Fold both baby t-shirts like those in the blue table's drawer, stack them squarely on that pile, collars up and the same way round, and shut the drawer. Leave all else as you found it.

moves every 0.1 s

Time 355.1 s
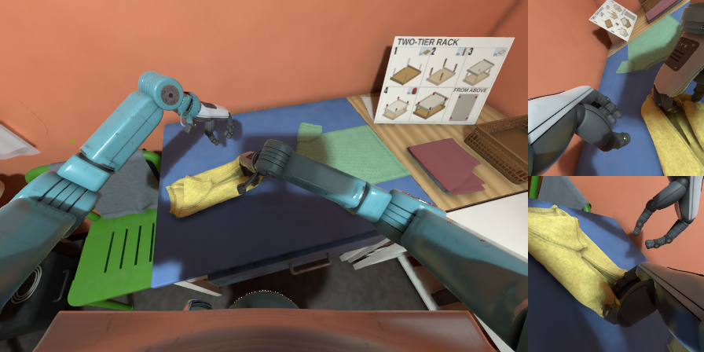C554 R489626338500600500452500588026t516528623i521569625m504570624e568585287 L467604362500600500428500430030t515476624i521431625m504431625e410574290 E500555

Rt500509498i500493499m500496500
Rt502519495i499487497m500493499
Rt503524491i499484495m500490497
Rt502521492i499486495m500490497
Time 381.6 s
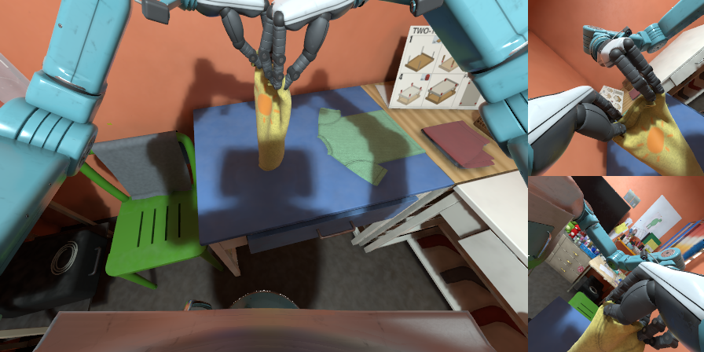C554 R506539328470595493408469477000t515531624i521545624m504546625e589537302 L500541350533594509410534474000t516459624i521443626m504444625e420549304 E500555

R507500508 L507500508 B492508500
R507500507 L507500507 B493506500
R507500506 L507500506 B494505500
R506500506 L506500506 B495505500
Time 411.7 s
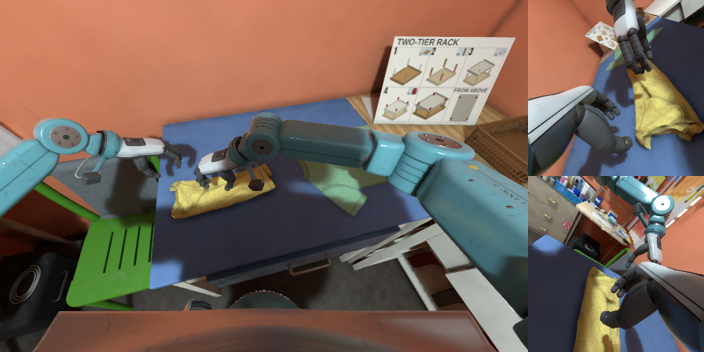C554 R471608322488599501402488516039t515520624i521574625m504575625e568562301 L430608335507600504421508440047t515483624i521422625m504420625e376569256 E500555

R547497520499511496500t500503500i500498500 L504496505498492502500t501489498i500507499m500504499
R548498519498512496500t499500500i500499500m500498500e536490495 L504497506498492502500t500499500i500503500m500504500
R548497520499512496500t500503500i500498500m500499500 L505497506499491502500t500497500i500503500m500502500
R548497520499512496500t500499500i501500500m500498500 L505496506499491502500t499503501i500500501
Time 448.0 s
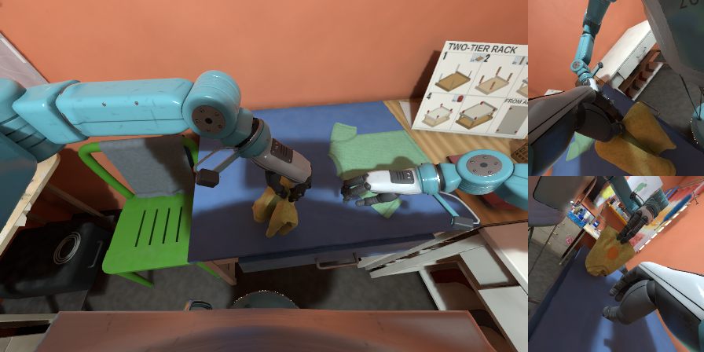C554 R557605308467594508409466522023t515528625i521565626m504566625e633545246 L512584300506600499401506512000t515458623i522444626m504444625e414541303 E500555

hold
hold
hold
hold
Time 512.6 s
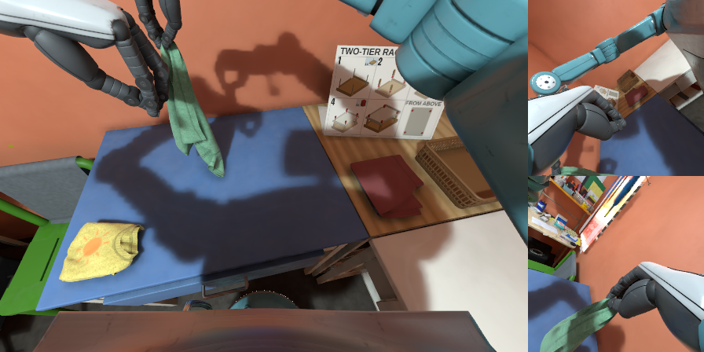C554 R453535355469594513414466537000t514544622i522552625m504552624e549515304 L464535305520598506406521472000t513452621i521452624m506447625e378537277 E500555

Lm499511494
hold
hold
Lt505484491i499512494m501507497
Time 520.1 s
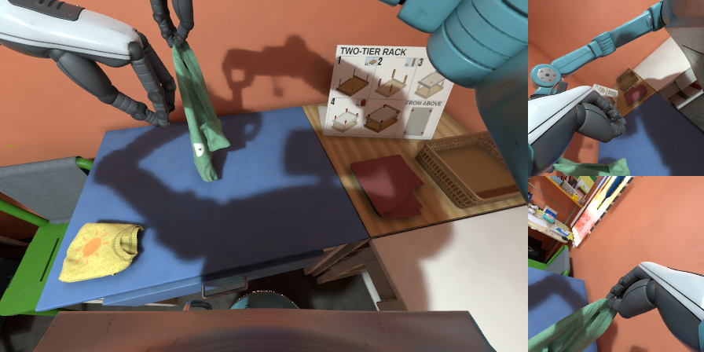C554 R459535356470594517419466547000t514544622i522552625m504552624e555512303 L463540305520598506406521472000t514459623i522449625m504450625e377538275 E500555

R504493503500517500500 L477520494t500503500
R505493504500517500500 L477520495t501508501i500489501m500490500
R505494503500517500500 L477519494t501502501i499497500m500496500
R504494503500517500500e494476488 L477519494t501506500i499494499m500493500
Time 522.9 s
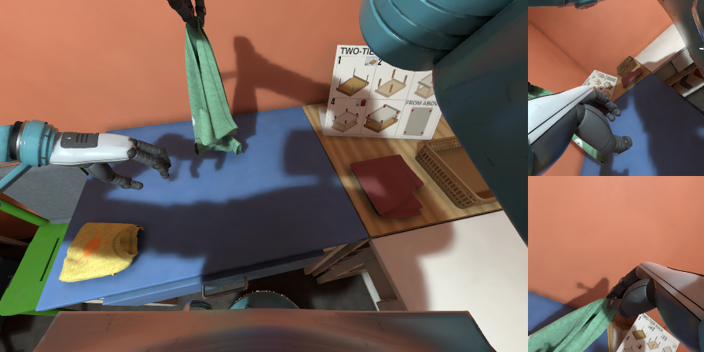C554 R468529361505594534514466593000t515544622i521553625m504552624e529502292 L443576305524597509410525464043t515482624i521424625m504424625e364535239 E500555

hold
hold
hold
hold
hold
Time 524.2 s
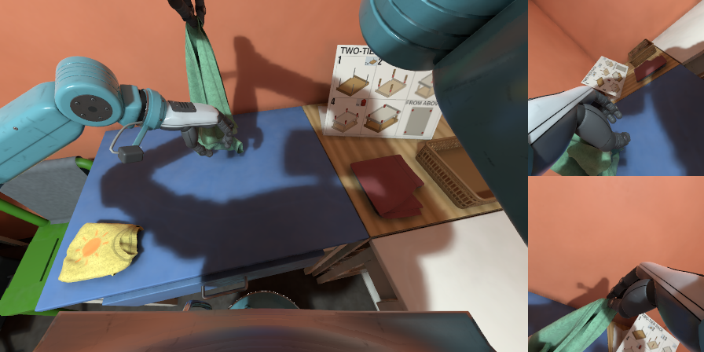C554 R468529361505594533514466593000t515544622i521553625m504552624e529502292 L475578328516598512417519448029t515475624i521432625m504430625e384556278 E500555

L527501519506485505500t500499500i500501500m500501500
L526501519506484505500t500493499i500505499m500503500
L526501519506484505500t500506502i500496501m500500501
L526501519506484506500
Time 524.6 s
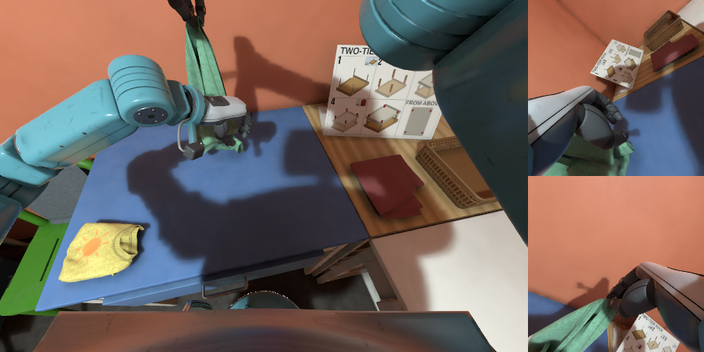C554 R468529361505594533514466593000t515544622i521553625m504552624e529502292 L486578336505598522429518432023t515471624i521434625m504432625e397559290 E500555

L526501519506484506500i500496501
R500500500 L527502519506484506500
L527502519506484506500
L525502519505485506500
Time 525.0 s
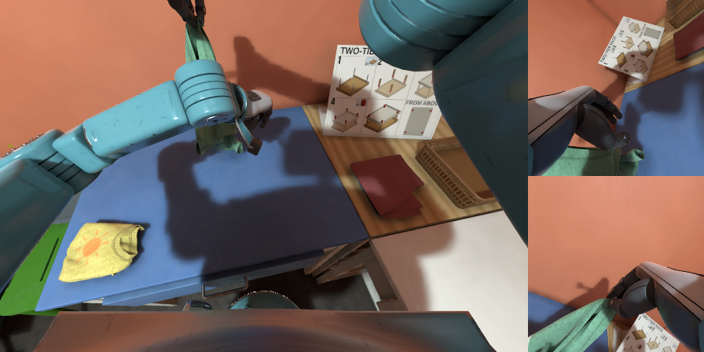C554 R468529361505594533514466593000t515544622i521553625m504552624e529502292 L496579344491595529445519419028t515475625i521432625m504432625e415559299 E500555

L515502515504485507500
L504502510502484508500
L498501507501484509500
L497501507500485509500
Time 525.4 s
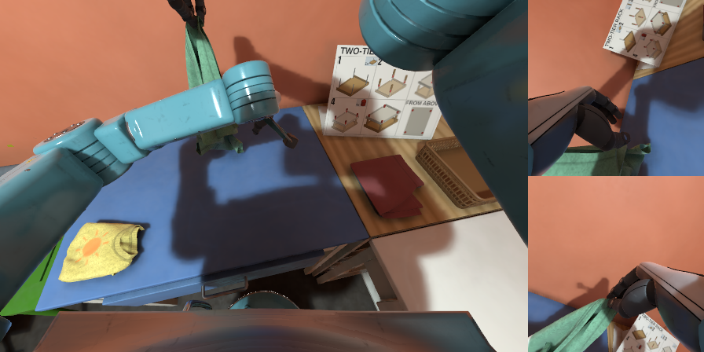C554 R468529361505594534514466593000t515544622i521553625m504552624e529502292 L498579349474593527462516409028t515475625i521432625m504432625e429557303 E500555

L498501507500485509500
L498501508501484509500e526489504
L498502507501484509500
L498501507500485509500
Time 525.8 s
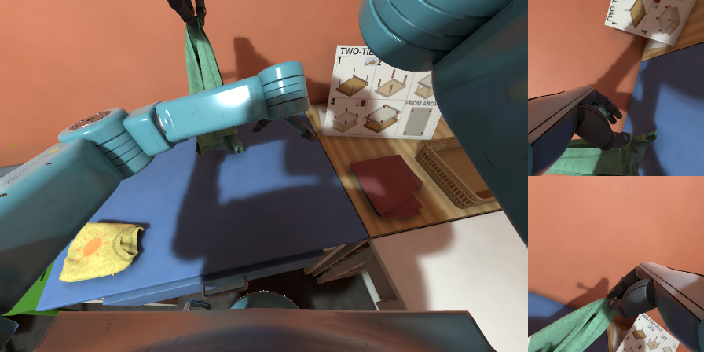C554 R468529361505594534514466593000t515544622i521553625m504552624e529502292 L496580352457588520482513403028t515475625i521432625m504432625e440553305 E500555

L498502507500485509500
L498502508500485510500e527487501
L498502508500485509500e527483500
L497501508500484509500e528483498
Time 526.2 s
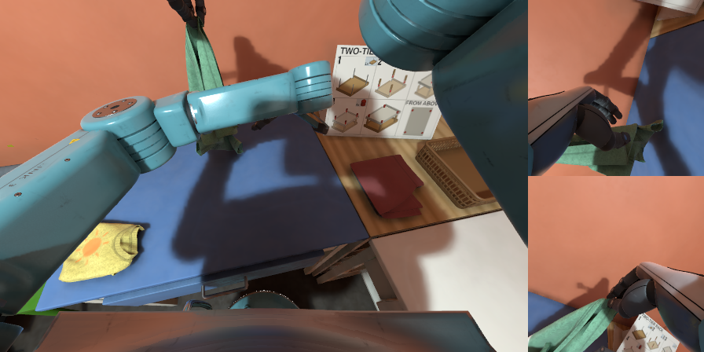C554 R468529361505594533514466593000t515544622i521553625m504552624e529502292 L494580354443582508502511401028t515475625i521432625m504432625e451548305 E500555

L497501508501485509500e531484497
L498502507501486509500e529486494
L499500505501491505500
hold
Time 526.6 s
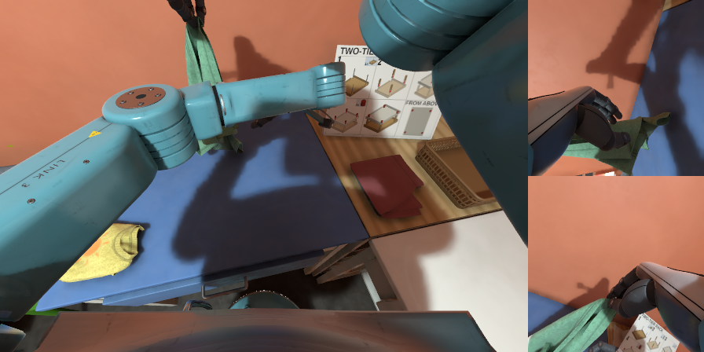C554 R468529361505594533514466593000t515544622i521553625m504552624e529502292 L493580356434575499517513402028t515475625i521432625m504432625e462543303 E500555

L499500500
hold
hold
hold
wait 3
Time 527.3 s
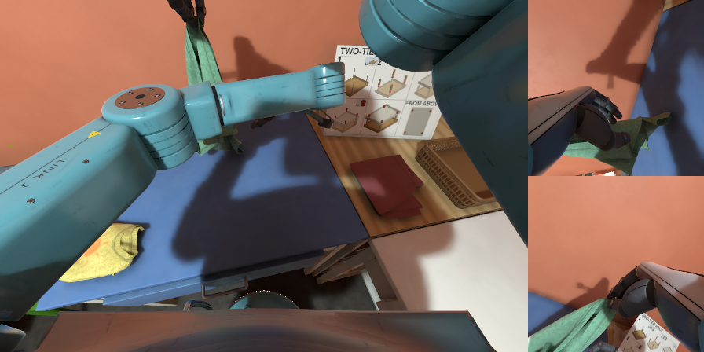C554 R468529361505594534514466593000t515544622i521553625m504552624e529502292 L493580357434576499517513402028t515475625i521432625m504432625e462543303 E500555

hold
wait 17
L490503498e488495504
L480506496e476491507
L473507495e470490508
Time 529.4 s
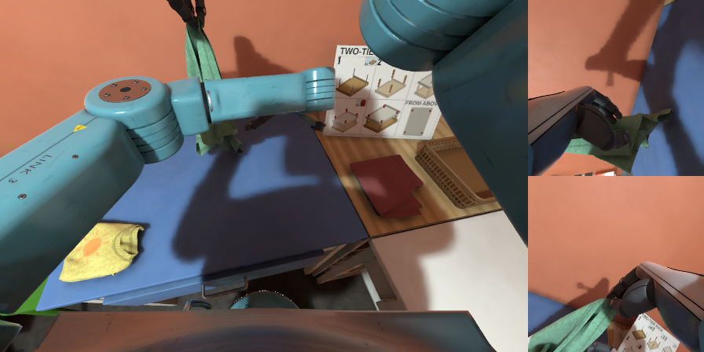C554 R468529361505594534514466593000t515544622i521553625m504552624e529502292 L488582356434575499517514402028t515475625i521432625m504432625e458541305 E500555

L473507494e472493507
L474506494e472495505
L476506494e475497503
L484504496
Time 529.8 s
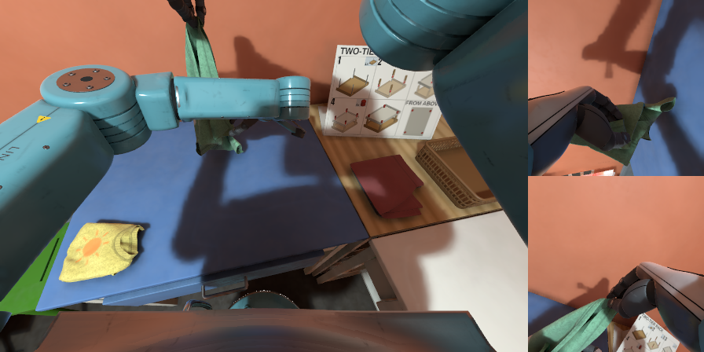C554 R468529361505594534514466593000t515544622i521553625m504552624e529502292 L478585353435576499517514402028t515475625i521432625m504432625e446539307 E500555

hold
hold
Lt500496500i500503500m500503500
Lt500494500i500505500m500505500
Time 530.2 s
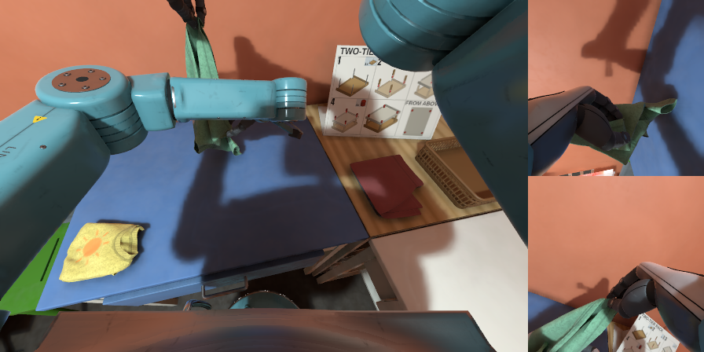C554 R468529361505594534514466593000t515544622i521553625m504552624e529502292 L477585353434576499517513402025t516473625i521433625m504433625e444539307 E500555

Lt500494500i500505500m500505500
Lt500498500i500501500m500501500
Lt500492498i500505499m500503499
Lt499498500i500502500m500502500
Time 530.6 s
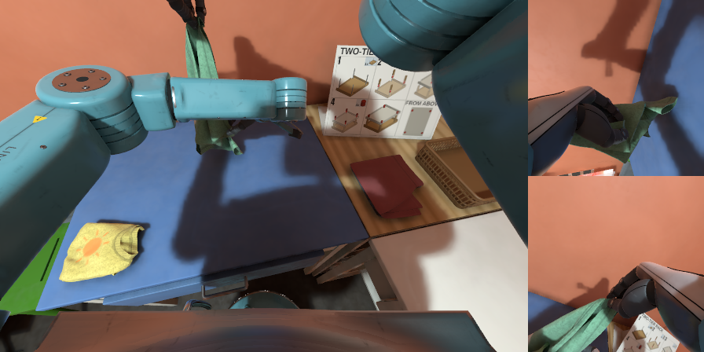C554 R468529361505594534514466593000t515544622i521553625m504552624e529502292 L477585353434576499517513402013t516466624i521438625m504437625e444539307 E500555

Lt500495498i500504499m500502499
Lt500502500i500500501m500501500
Lt500500501i500502500m500502500
Lt500500501i500504500m500504500
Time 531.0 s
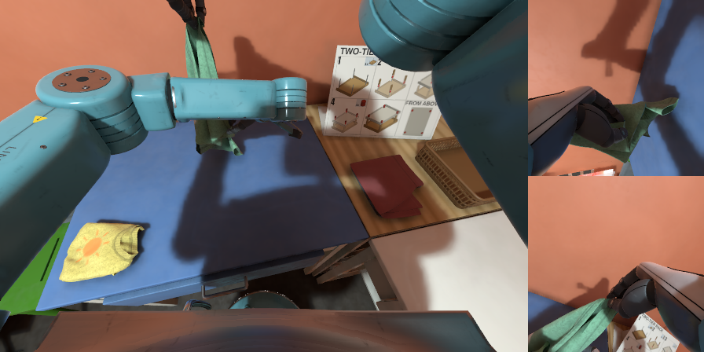C554 R468529361505594534514466593000t515544622i521553625m504552624e529502292 L477585353434576499517513402011t515466624i521440625m504439625e444539307 E500555

Lt500497501i500506500m500504501
Lt500495500m500504500
Lt500495500i500505500m500505500
Lt500495500i500506500m500505500
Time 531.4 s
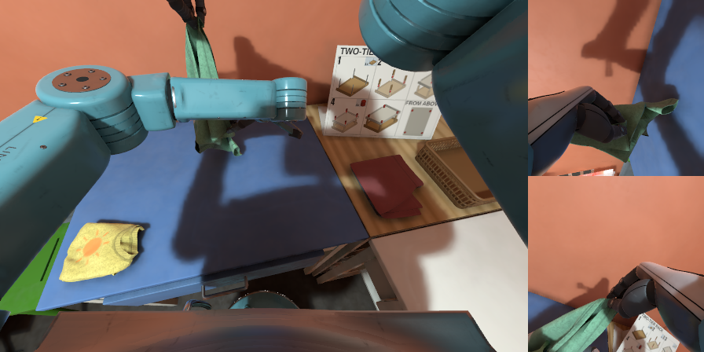C554 R468529361505594534514466593000t515544622i521552625m504552624e529502292 L477585353434576499517513402001t515461624i521446626m504445625e444539307 E500555

Lt500495500i500506499m500505500
Lt500494500i500507498m500505500
Lt500493499m500505500
Lt500495499m500501500
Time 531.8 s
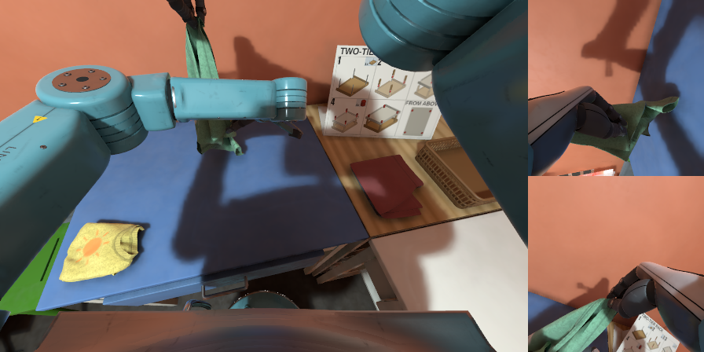C554 R468529361505594534514466593000t515544622i521552625m504552624e529502292 L477585353434576499517513402000t514462626i522451625m504450626e444539307 E500555

Lt502481493i498511495m500505497
Lt504468486i497518491m501509494
Lt506460479i496523487m501512493
Lt507461480
hold
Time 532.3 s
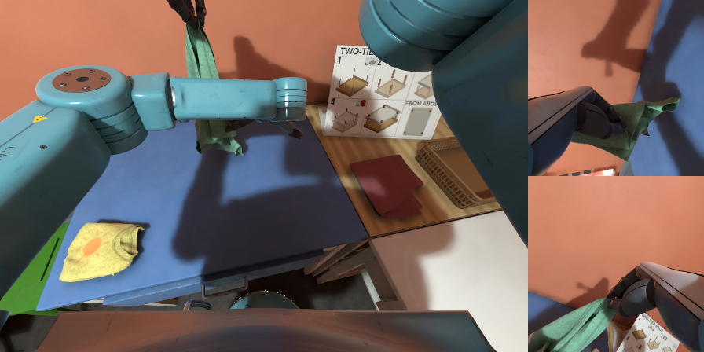C554 R468529361505594534514466593000t515544622i521552625m504552624e529502292 L477585353434576499517513402000t512459625i521455624m505450625e444539307 E500555

Li497520489
L500499500t508464481
L500496497500505497500e490491501
L501493492501510493500e479483501
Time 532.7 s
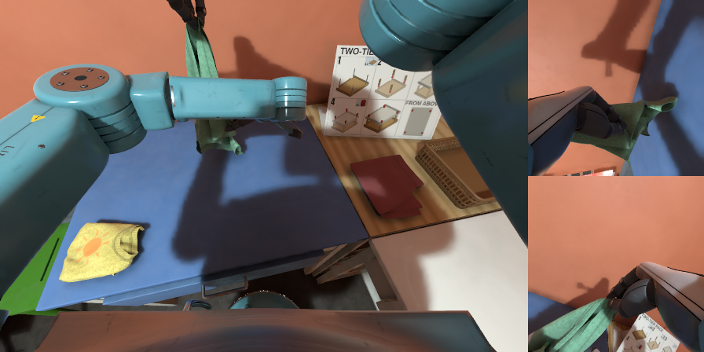C554 R468529361505594533514466593000t515544622i521552625m504552624e529502292 L477584353436576500515513402000t511458624i521456623m505450625e443538307 E500555

L501491489501512491500e473480500
L501491489501511490500e474481499
L501491490500511491500i497519489e474485498
L500490490501512491500
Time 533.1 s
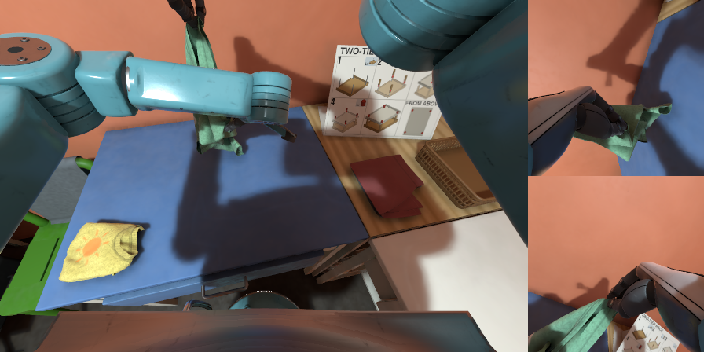C554 R468529361505594534514466593000t515544622i521552625m504552624e529502292 L478581349446583511502514401000t511458624i521456623m505450625e432530307 E500555

L500490489501512491500
L500492490501511491500
L501495494500507494500
hold
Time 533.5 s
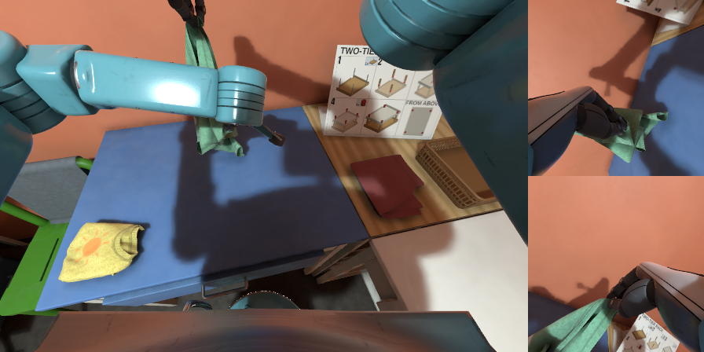C554 R468528361505594534514466593000t515544622i521552625m504552624e529502292 L479577345460589520487516402000t511457624i521457623m505449625e422529305 E500555

L500500500
hold
hold
hold
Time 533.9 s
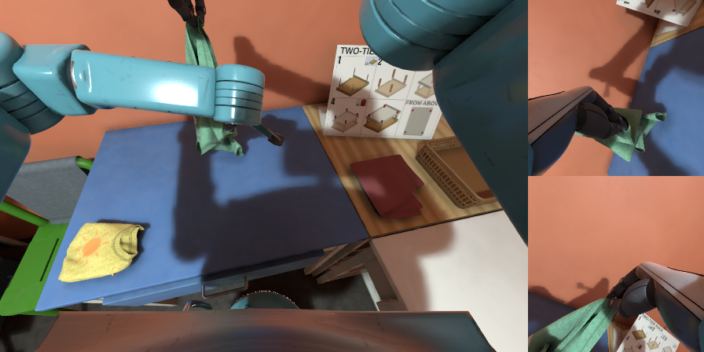C554 R468529361505594534514466593000t515544622i521552625m504552624e529502292 L479577345460589520487516402000t510457624i521458622m505448626e422529305 E500555

hold
L500501501
hold
hold
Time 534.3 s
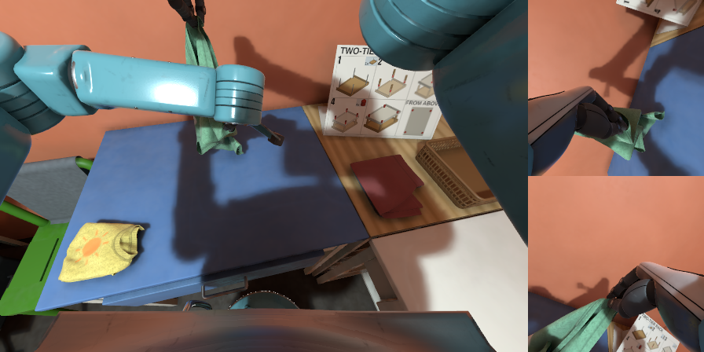C554 R468529361505594534514466593000t515544622i521552625m504552624e529502292 L479577345460589520487516402000t510456624i521459622m505448626e422529305 E500555

hold
Lt509466482
Li498513492
hold
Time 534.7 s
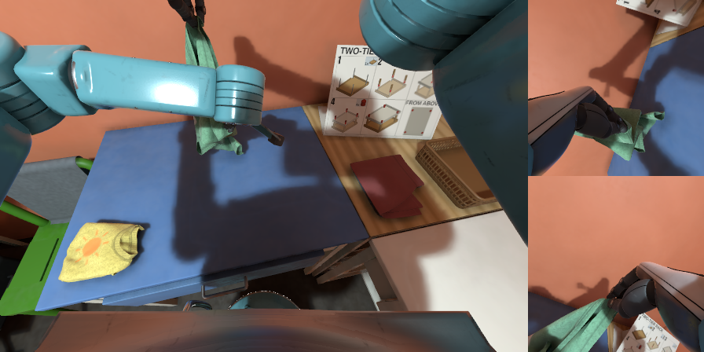C554 R468529361505594534514466593000t515544622i521552625m504552624e529502292 L479578345460589520487516402000t510453623i520463620m505445628e422529305 E500555

hold
hold
hold
hold
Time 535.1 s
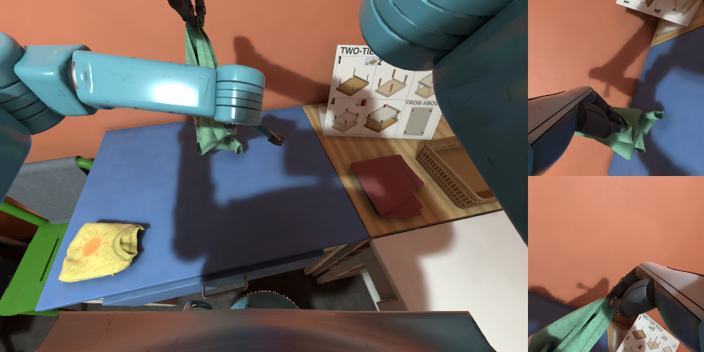C554 R468529361505594534514466593000t515544622i521552625m504552624e529502292 L479578345460589520487516402000t510452623i520463620m505445628e422529305 E500555

hold
hold
hold
hold
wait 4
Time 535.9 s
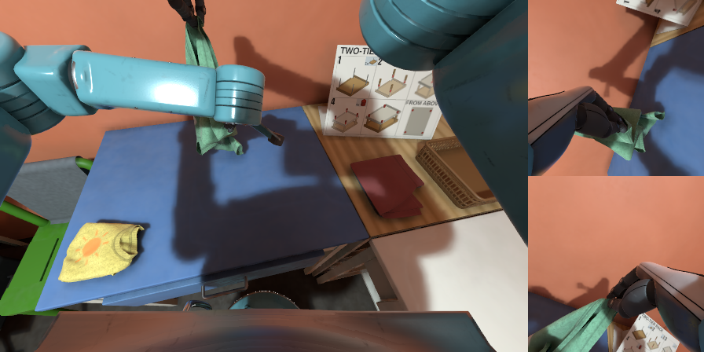C554 R468529361505594534514466593000t515544622i521552625m504552624e529502292 L479578345460589520487516402000t510452623i520463620m505445628e422529305 E500555

R500501499500495500500 L498498496499507498500
R500502499500490500500 L497495491497513496500
R500502499500488500500 L495493489497516494500
R499502499500488500500 L496493489497517494500t509470484
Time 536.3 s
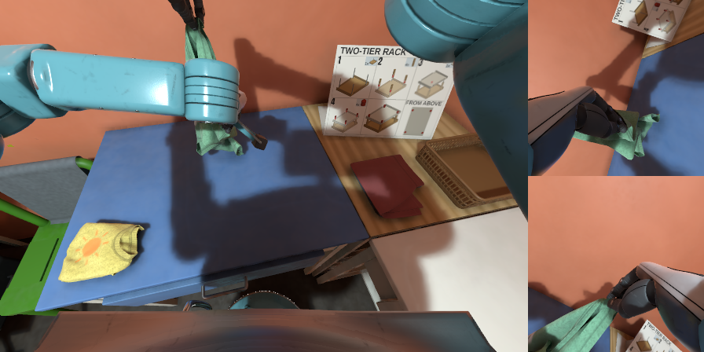C554 R467529361501594534503466594000t514544622i521552625m504552624e534502294 L478576343467592523473514405000t510452623i520463620m505445628e414528303 E500555

R499502499500488500500 L495494489497517494500e467497485
R500503499500488500500 L496494489496517494500
R500502499500488501500 L496494489496516494500
R500503499500488501500 L496494490497516495500
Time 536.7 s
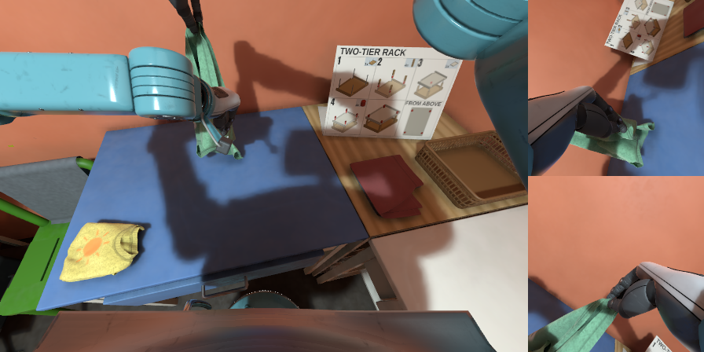C554 R467531360494594534485466593000t514544622i521552625m504552624e542502297 L477574338482595525450513414000t510452623i520463620m505445628e401528297 E500555

R500502500500488500500 L495494490497516494500
R500502499500488500500 L495493489496517494500
R498502498500487500500 L496489486495516494500
R497502498500485500500 L497484484495515495500
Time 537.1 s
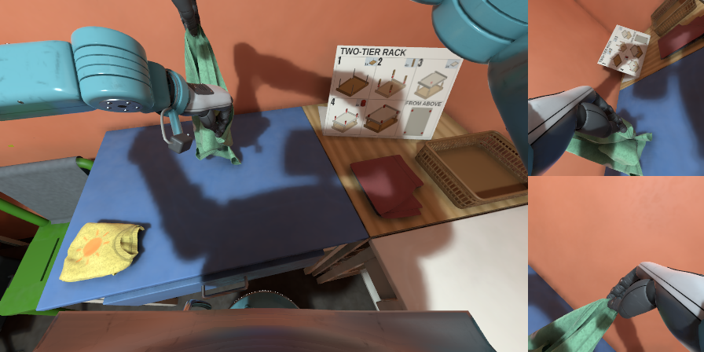C554 R466532360489594533468465588000t514544622i521552625m504552624e549504300 L475570333495598522432513427000t510452623i520463620m505444628e390529289 E500555

R497503498499485500500 L497482483495515495500
R498503499499485500500 L496482482494515495500
R497502498500485500500e512505503 L496482482494515495500
R496502498500485501500 L497481483494515496500e488495487
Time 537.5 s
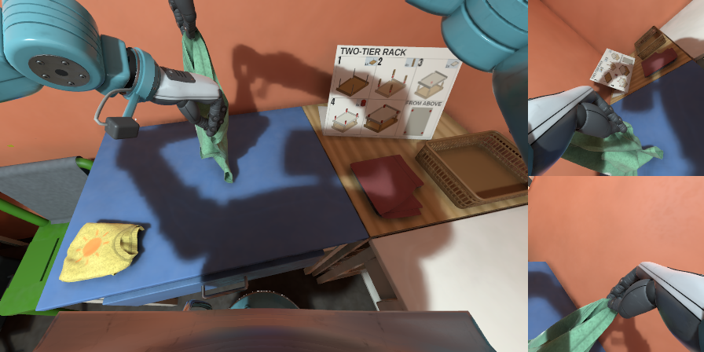C554 R465532359482594529450466580000t514544622i521552625m504552624e554507301 L474562325506599514419513443000t510452623i520463620m505444628e384527282 E500555

R496502498500485501500 L497482483494515496500e491496489
R497502499500484500500 L497480483494515495500e493495490
R496503498500484500500 L495476481496513496500e491497489
R494503497500484500500 L493470480499510497500e491495488
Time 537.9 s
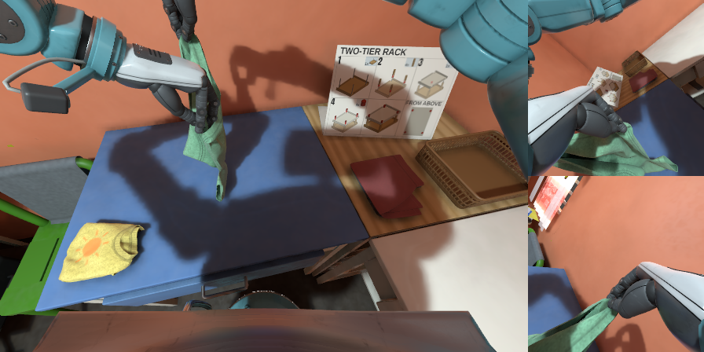C554 R463534358476594524434466566000t514544622i521552625m504552624e557510303 L473553317514599507410515459000t510452622i520463620m505444628e380525278 E500555

R493502496500484500500 L491467480501508497500e493494488
R493502496500484500500 L491466480501508497500e493493488
R493503496500484501500 L491466480500508497500
R494504497500485501500 L492469481500508497500
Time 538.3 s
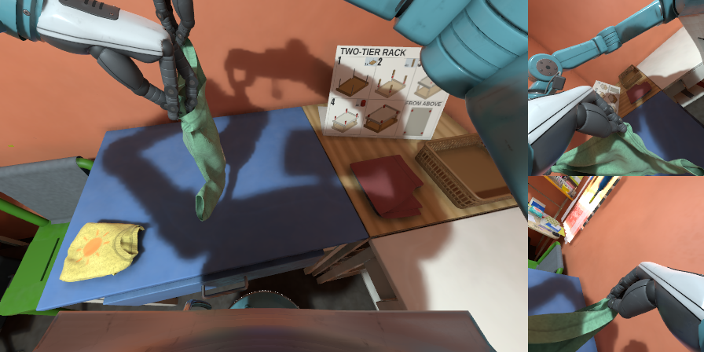C554 R459535356470594518421465550000t514544622i521551625m504552624e556516304 L469539309519598506407520469000t510452622i520463620m505444628e377523273 E500555

R496503498500490500500 L495481488
L498492496
R500499500500499500500
hold
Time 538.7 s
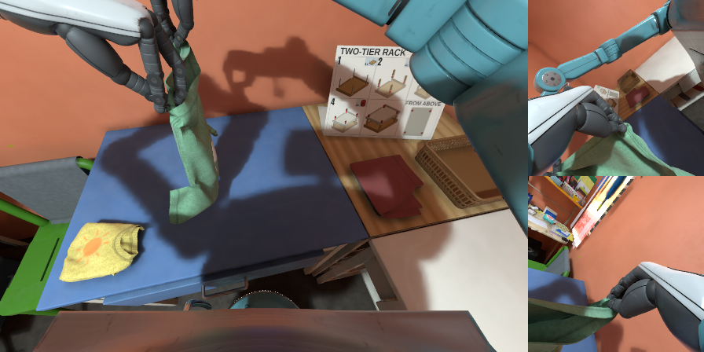C554 R459535356469594516418465545000t514544622i521551625m504552624e555518305 L468535307520598506406521472000t510452622i520463620m505444628e376522271 E500555

L501501500500501500500
hold
L500500500
hold
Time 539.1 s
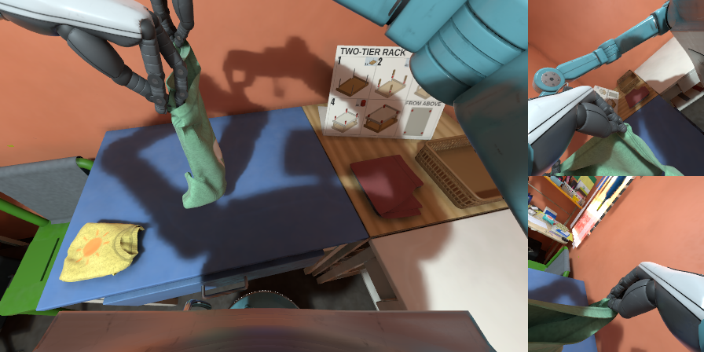C554 R459535356469594516418465545000t514544622i521551625m504552624e555518305 L468535307520598506406521472000t510452622i520463620m505444628e376522272 E500555

hold
hold
hold
L500499500
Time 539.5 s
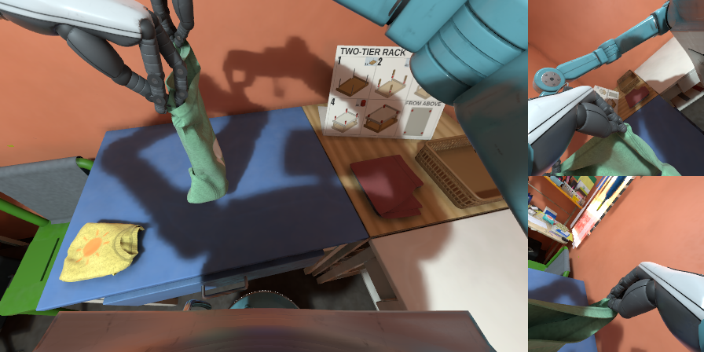C554 R459535356469594516418465545000t514544622i521551625m504552624e555518305 L468535307520598506406521472000t510452622i520463620m505444628e376522272 E500555

hold
hold
hold
hold
